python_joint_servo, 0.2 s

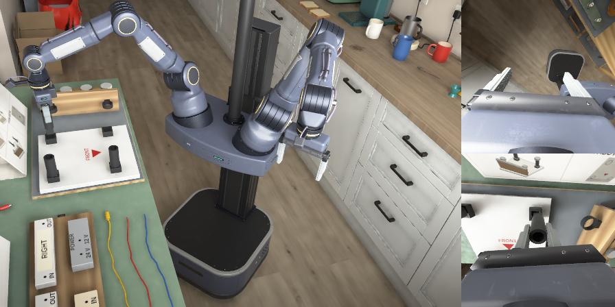R joints 0 35 -43 72 7 69 -6, 486 -473 973, -1 0 -100, -52 -85 1, 31. L joints 16 0 -3 89 -19 84 -19, 356 416 1114, 0 0 -100, 0 -100 0, 110. Torso joints 501. Base. Camera 1268 657 1879, -69 -35 -63, -51 85 9
right.servo_j([0.002, 0.616, -0.758, 1.257, 0.127, 1.206, -0.100])
right.gripper.move(0.031)
left.servo_j([0.280, 0.000, -0.057, 1.556, -0.332, 1.471, -0.323])
left.gripper.move(0.110)
torso.move(0.501)
base.move(0.000, 0.000, 0.000)

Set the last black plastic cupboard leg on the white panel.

right.servo_j([-0.006, 0.629, -0.765, 1.258, 0.147, 1.191, -0.031])
right.gripper.move(0.021)
left.servo_j([0.281, -0.002, -0.057, 1.558, -0.331, 1.472, -0.324])
